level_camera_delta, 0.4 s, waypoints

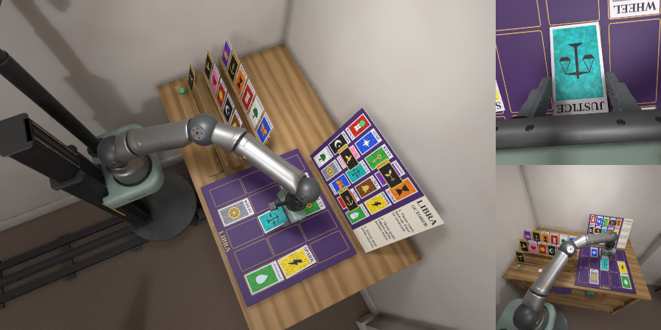R 117 1002 223, -25 96 -11, -40 0 92, 67. Camera 1860, 0 92 38, 100 0 0

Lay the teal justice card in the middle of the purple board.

R507526503500500500498
